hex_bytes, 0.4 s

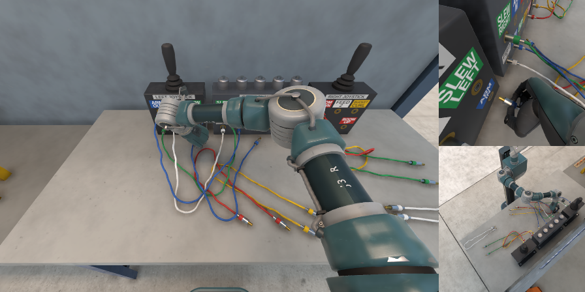R -101 484 494, -33 82 46, 93 37 0, 2, tips 19 35 105, 18 58 107, 7 45 62, -10 43 55, -22 42 50. Base. Head 0 47. Camera 519, 0 73 68, 100 0 0

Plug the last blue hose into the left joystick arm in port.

83480685680B7707EFFFF7EF78D85B7ED8608618008027FD7F47FE8037FA7FF7F1800800800800800
